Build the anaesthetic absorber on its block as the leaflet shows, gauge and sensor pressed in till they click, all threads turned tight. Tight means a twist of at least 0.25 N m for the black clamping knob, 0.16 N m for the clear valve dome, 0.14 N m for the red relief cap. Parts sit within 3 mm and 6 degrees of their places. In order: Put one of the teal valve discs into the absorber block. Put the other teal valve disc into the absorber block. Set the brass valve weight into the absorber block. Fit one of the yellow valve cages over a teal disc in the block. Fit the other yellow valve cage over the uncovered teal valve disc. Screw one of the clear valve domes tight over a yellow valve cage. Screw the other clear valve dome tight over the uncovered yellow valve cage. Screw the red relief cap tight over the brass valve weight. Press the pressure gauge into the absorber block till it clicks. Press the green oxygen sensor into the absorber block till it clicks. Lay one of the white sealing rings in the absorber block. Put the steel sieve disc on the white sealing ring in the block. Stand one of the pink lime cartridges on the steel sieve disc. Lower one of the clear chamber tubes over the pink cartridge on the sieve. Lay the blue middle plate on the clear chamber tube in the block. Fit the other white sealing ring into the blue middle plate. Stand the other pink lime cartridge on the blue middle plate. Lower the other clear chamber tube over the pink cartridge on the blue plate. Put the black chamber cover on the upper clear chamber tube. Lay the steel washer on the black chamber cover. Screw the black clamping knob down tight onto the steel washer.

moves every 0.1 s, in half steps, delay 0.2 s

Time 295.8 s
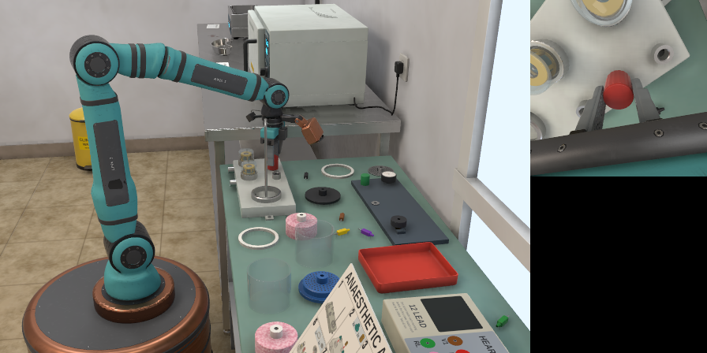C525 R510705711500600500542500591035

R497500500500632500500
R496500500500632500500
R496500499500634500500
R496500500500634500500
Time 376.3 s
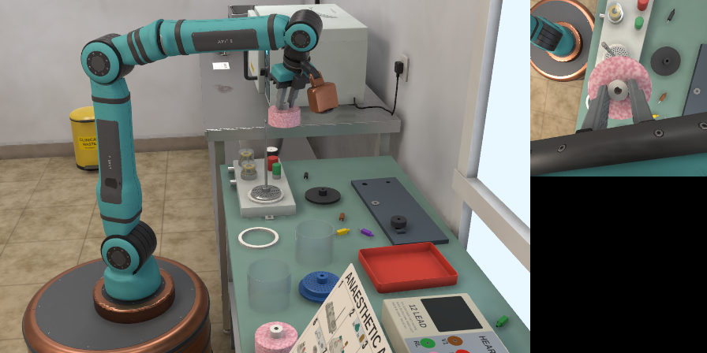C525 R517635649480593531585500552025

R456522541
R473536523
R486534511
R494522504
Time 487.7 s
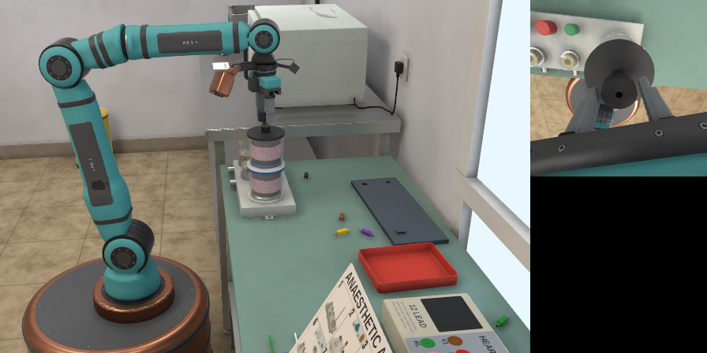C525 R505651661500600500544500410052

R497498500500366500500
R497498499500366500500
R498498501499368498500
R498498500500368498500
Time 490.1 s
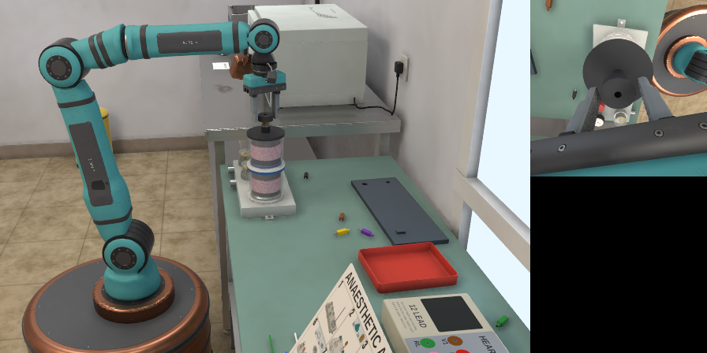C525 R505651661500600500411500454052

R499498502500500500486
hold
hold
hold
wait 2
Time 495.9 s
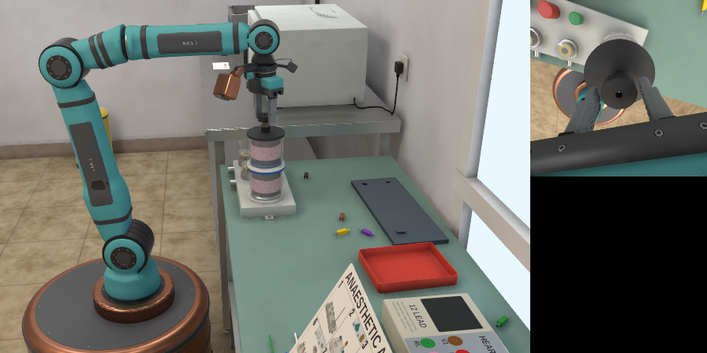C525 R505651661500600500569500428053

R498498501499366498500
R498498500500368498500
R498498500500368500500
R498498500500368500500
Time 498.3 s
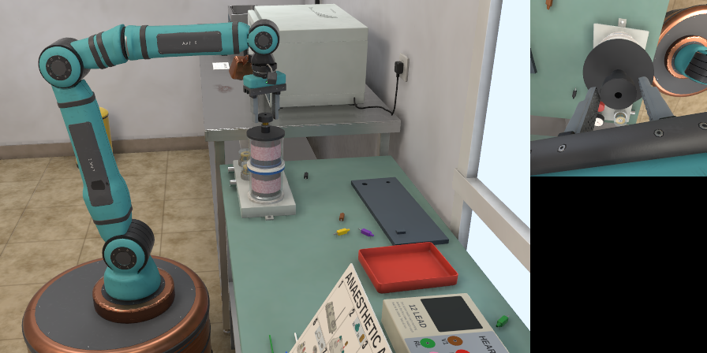C525 R505651661500600500411500454053

hold
hold
hold
R497498501500520500500
R498498499500564500500
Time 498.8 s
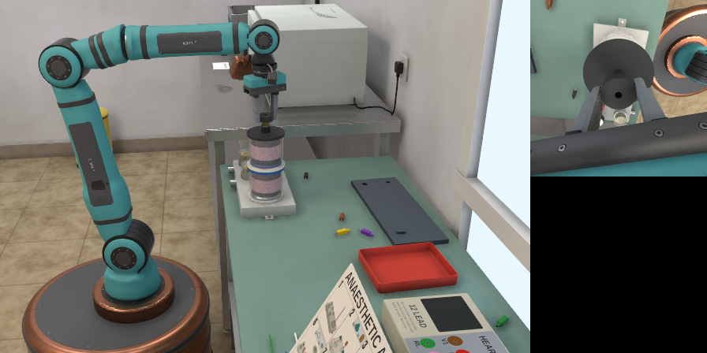C525 R505651661500600500411500454042

R498498499500604500500
R498498499500626500500
R498498500500632500500
R498498500500632500500
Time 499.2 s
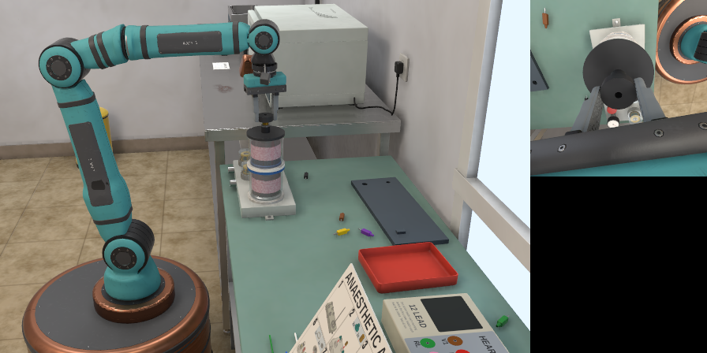C525 R505651661500600500401500484042

R498498499500632500500
R497498499500632500500
R497498500500634500500
R497496500500634500500
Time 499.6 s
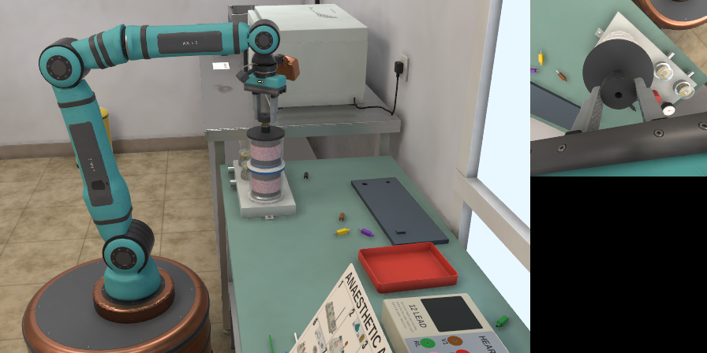C525 R505651661500600500421500561042

R496496500500632500500
R496496501500632500500
R496496500500632500500
R496496500500634500500
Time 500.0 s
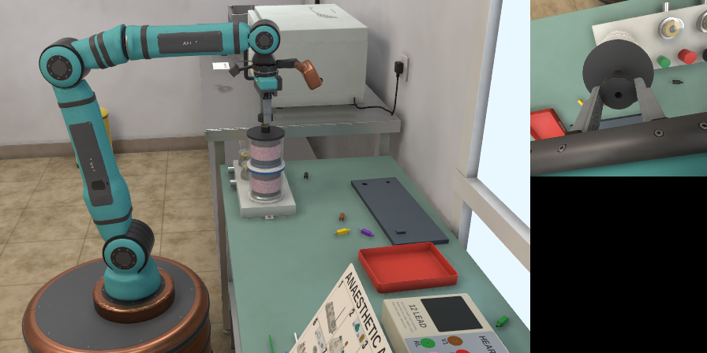C525 R505651661500600500481500598042

R496496501500634500500
R496496500500634500500
R496496501501632499500
R496498502501632498500
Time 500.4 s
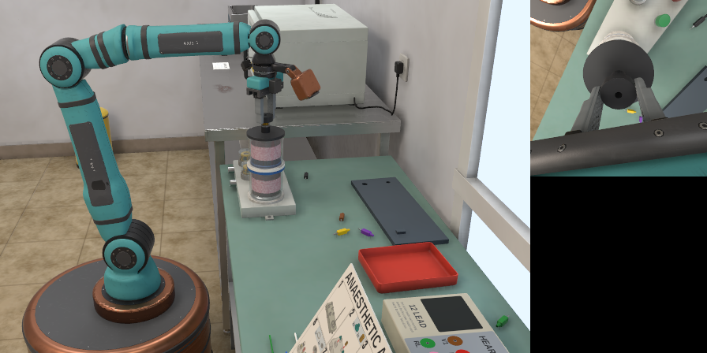C525 R505651661500600500559500581042

R497498501500632500500
R496498501500634500500
R496498502500634500500
R496498503500632500500
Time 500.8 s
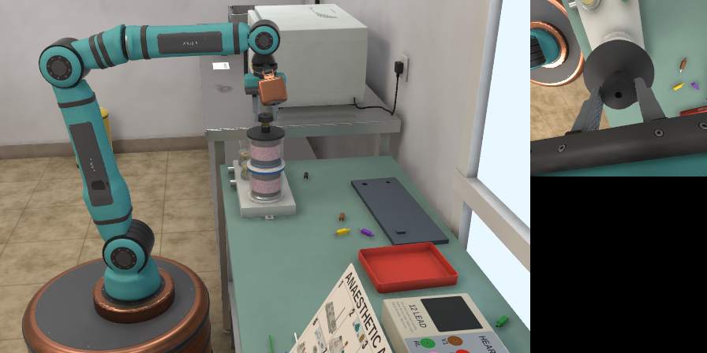C525 R505651661500600500600500501042

R496498502500632500500
R497498502500632500500
R499498501500612500500
R497498501500570500500
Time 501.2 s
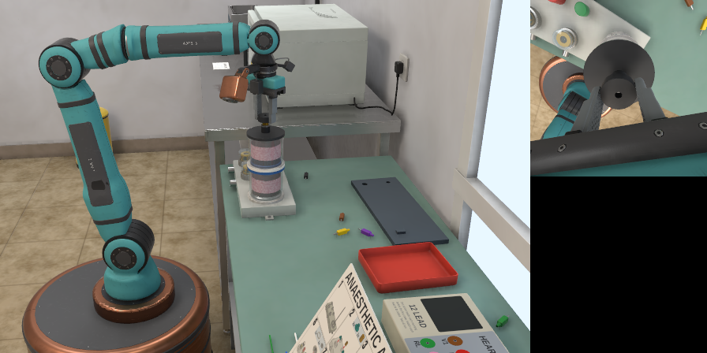C525 R505651661500600500576500435042

hold
R498496501
hold
hold
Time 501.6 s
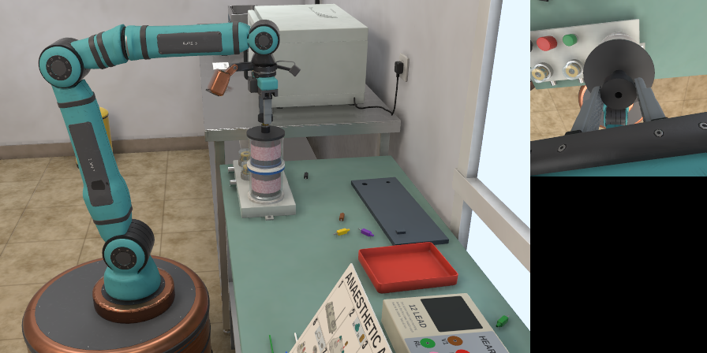C525 R505651661500600500525500403042

R498496501500500500510
hold
hold
hold
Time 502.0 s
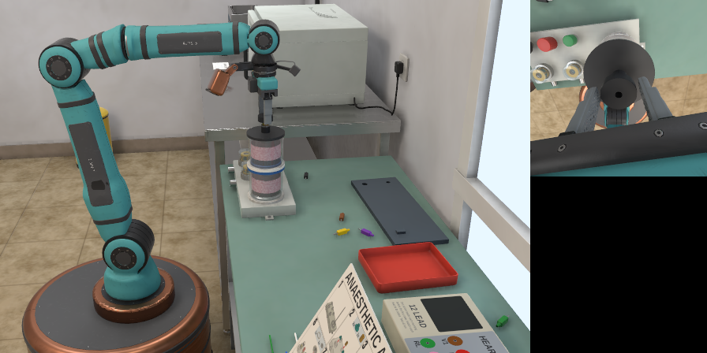C525 R505651661500600500524500403052

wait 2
R498498500500480500500
R498500500500436500500
R498500499500396500500
R498498499500374500500
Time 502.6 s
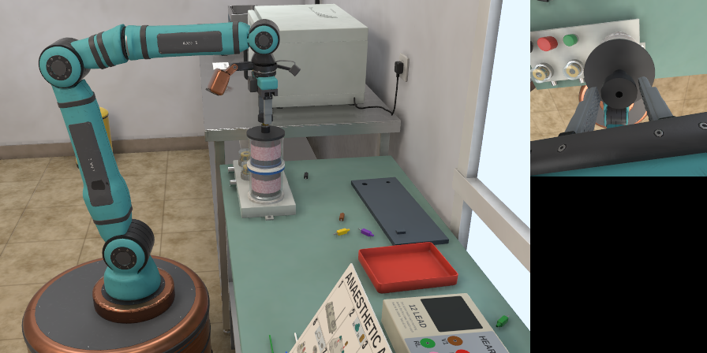C525 R505651661500600500525500403052

R497498501500368500500
R497498500499366499500
R498498501499366498500
R498498501499366498500
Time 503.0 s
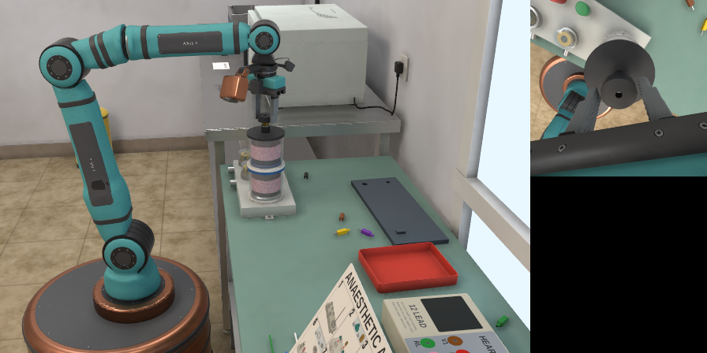C525 R505651661500600500583501444052

R498498500500366500500
R498498500500366500500
R498498500500366498500
R498498499501366498500
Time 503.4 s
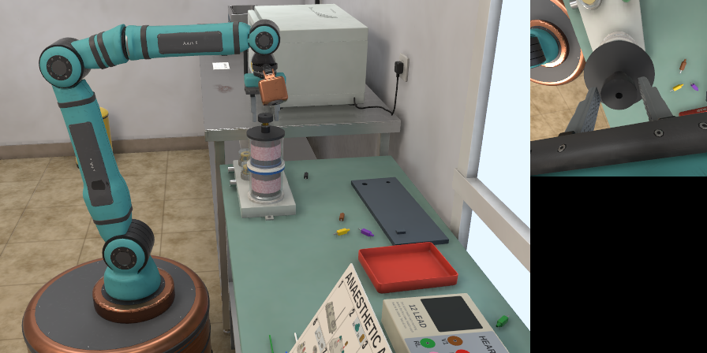C525 R505651661500600500597500523052

R497498500501368498500
R498498501500368500500
R498498501500368500500
R498498501500366500500
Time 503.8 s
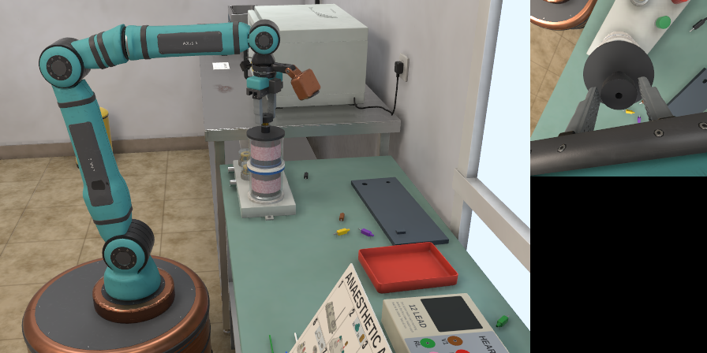C525 R505651661500600500557500582052

R498498500500366500500
R498498500502366500500
R498498499502366501500
R498498499502368501500
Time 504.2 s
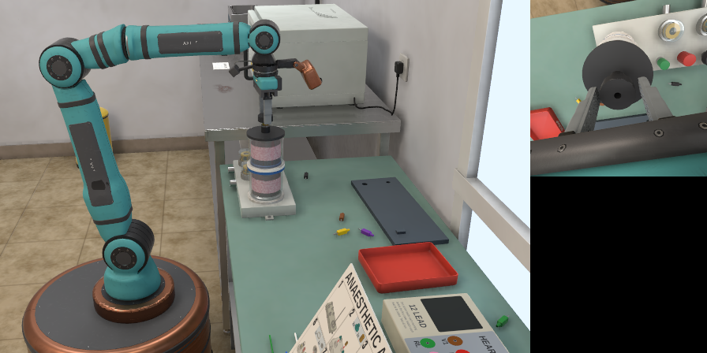C525 R505651661500600499468501595052

R497498500500368500500
R497498500500368500500
R498498501500366500500
R498498500500366500500
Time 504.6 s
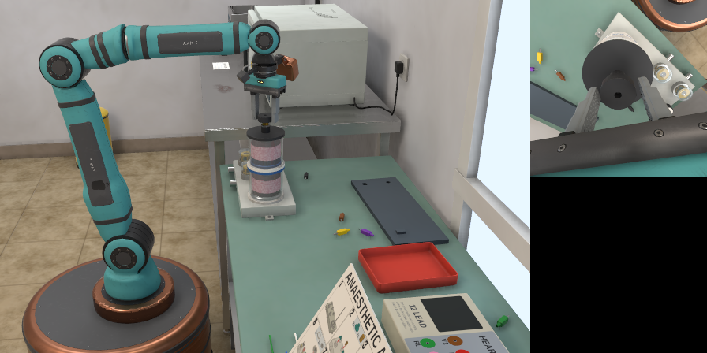C525 R505651661500600500414500550052

R498498500500366500500
R498498500500366502500
R498498499499388502500
R497498500500432500500
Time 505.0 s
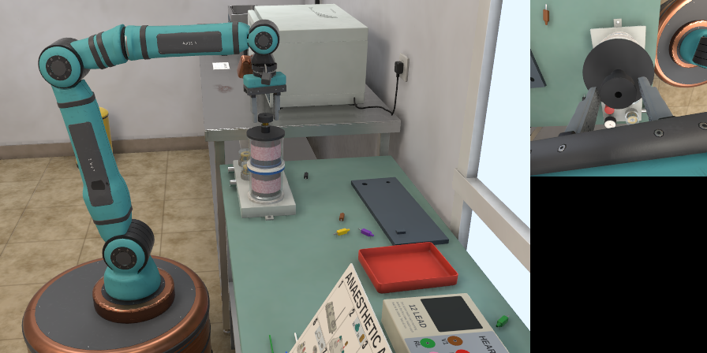C525 R505651661501600500408501461052

R497498500500472500500
hold
hold
hold
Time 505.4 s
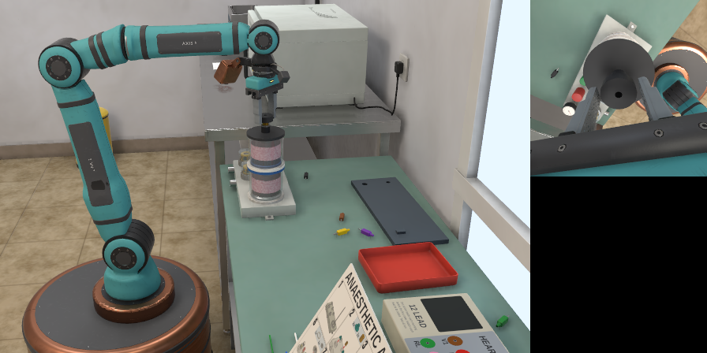C525 R505651661501600500439500421052

R497498500500500500486
hold
hold
hold
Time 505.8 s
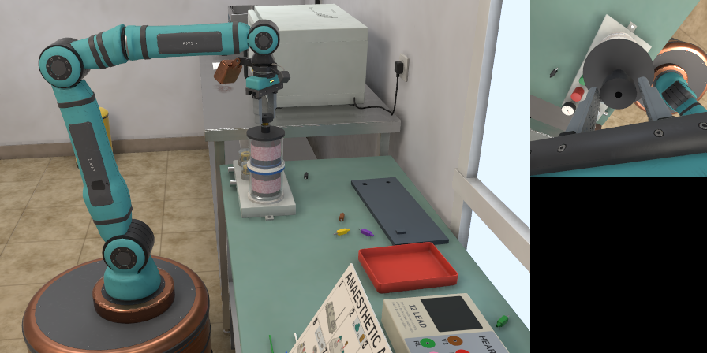C525 R505651661500600500439500421043

R498498501500520500500
R498498501500562500500
R498498501500602500500
R497498500500624500500
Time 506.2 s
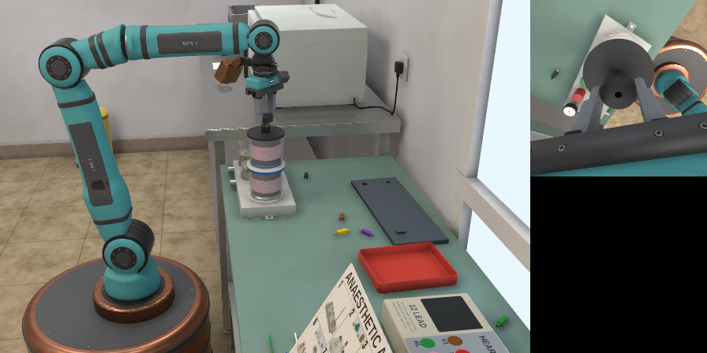C525 R505651661500600500434500425042

R498498499500630500500
R498498499500630500500
R498498500500630500500
R498496500500630500500
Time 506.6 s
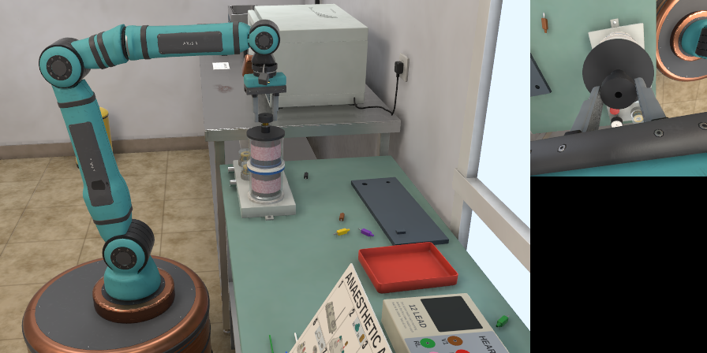C525 R505651661500600500402500480042

R498496498500630500500
R497496499500630500500
R497496499500630500500
R497496500500630500500
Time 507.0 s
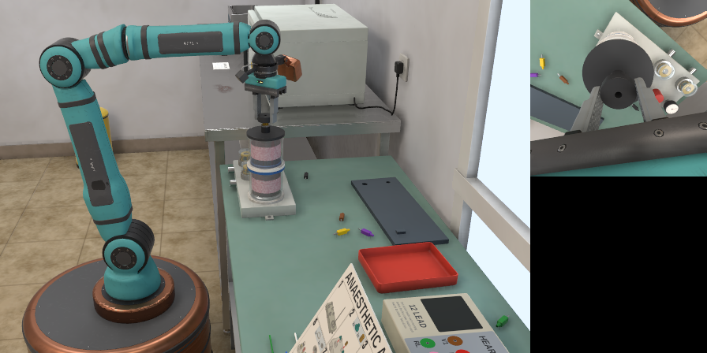C525 R505651661500600500424500565042

R496496500500630500500
R496496500500630500500
R496496499500630500500
R496496500500630500500
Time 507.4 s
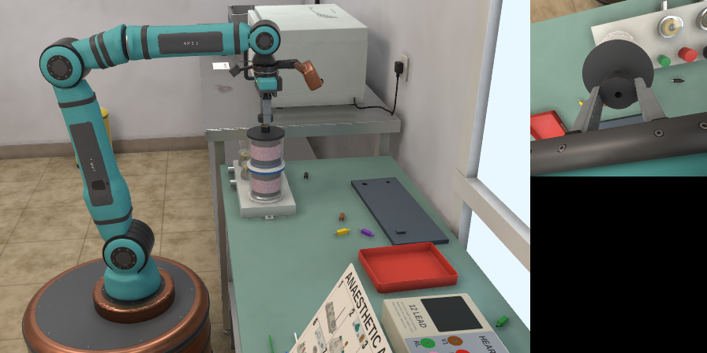C525 R505651661500600500494500600042

R496496501500630500500
R496496500500630500500
R496496501500630500500
R496496502500630500500
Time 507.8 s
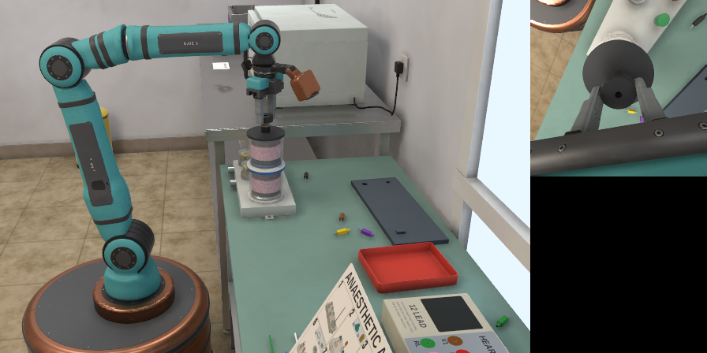C525 R505652661500600500568500573042

R496496502500626500500
R496496501500614500500
R496496501500598500500
R496496502500582500500
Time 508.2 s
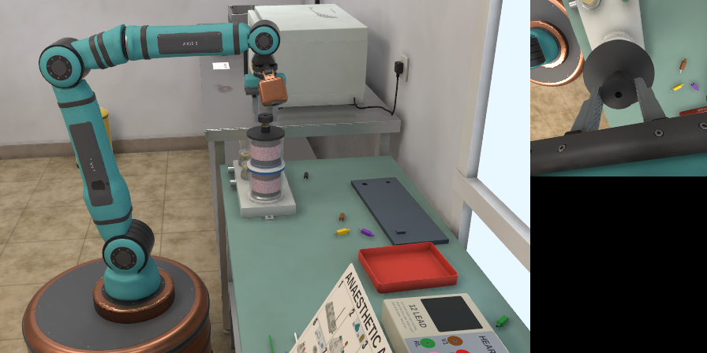C525 R505652661500600500600500503042

R496496503500572500500
R496496501500568500500
R496496502500568500500
R498496501500568500500
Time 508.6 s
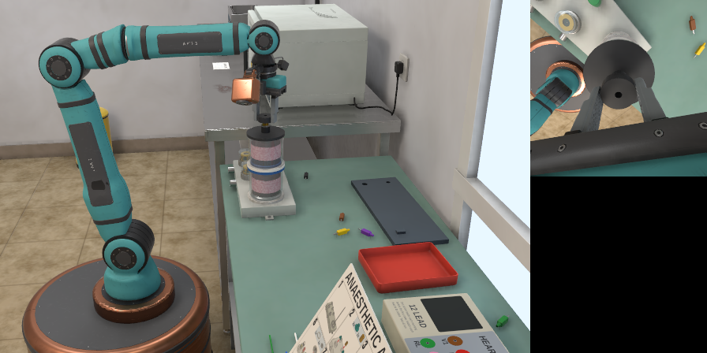C525 R505652661500600500591500459042

R496496501500556500500
R497496500500534500500
R497496500500516500500
hold
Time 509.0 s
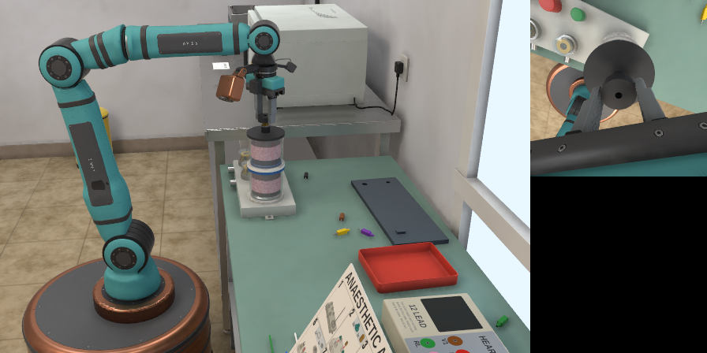C525 R505652661500600500566500425042

hold
hold
R497496500500502500540
R497496500500502500540
R497496500500502500540
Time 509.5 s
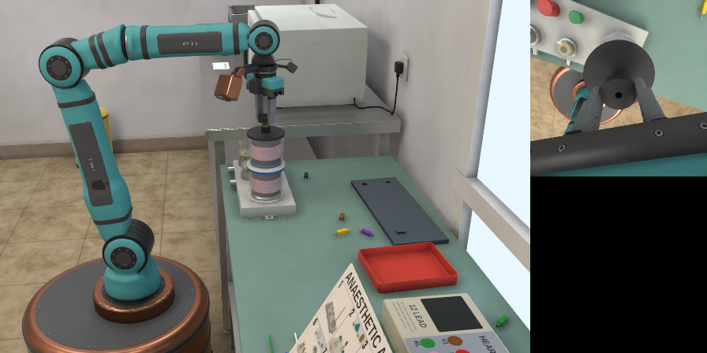C525 R505652661500600500564500423042

R497498500500502500540
R497500500500502500524
hold
hold
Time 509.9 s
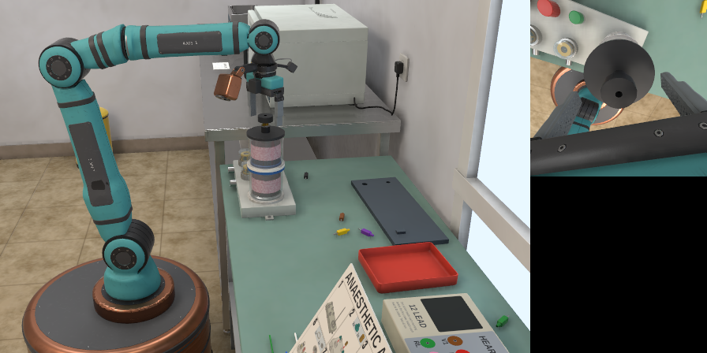C525 R505651661500600500563500423109

hold
R500488500
R499468502
R494442501
R484418500
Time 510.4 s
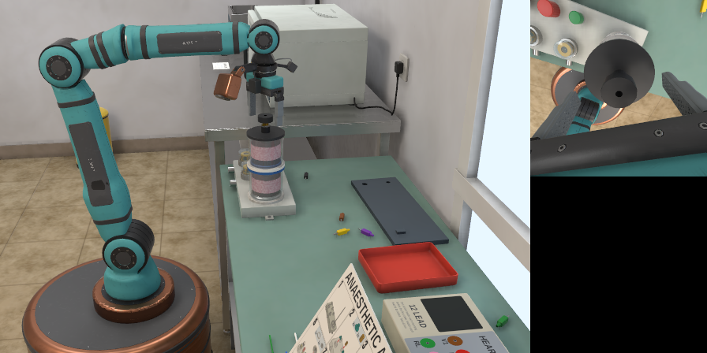C525 R505650661500600500563500422109

R466406501
R440406501
R425418501
R418436500
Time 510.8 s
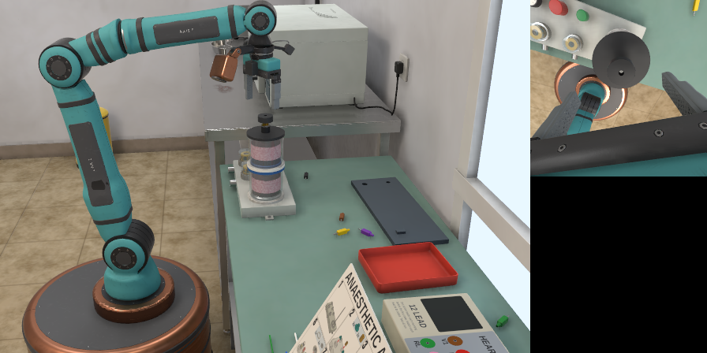C525 R503639661500600500563500422109

R428452500
R442468502
R460478501
hold
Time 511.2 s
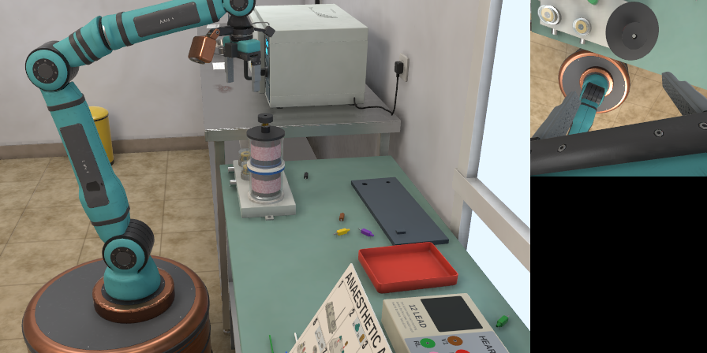C525 R490626661500600500563500422109

hold
hold
hold
hold
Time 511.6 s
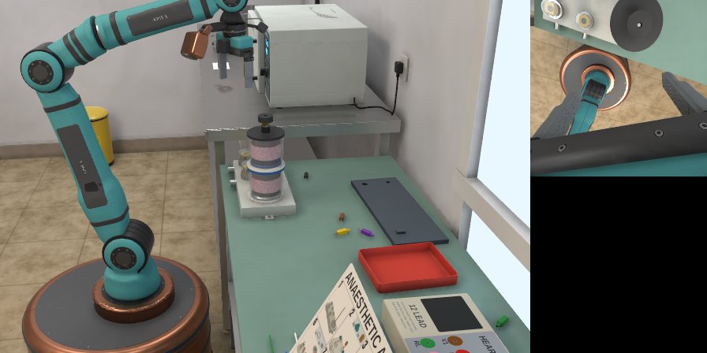C525 R485624661500600500563500422109

hold
hold
hold
hold
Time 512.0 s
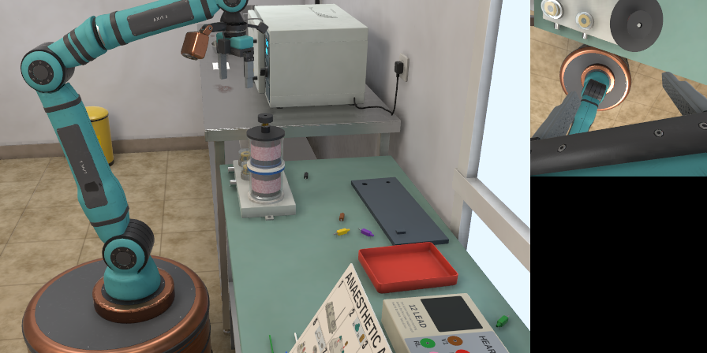C525 R485624661500600500563500422109

hold
hold
hold
hold
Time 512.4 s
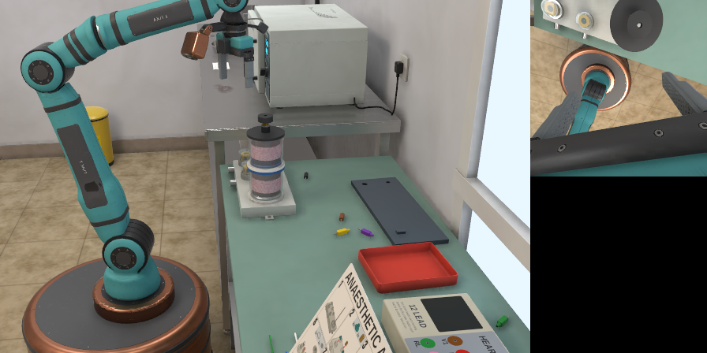C525 R485624661500600500563500422109

done
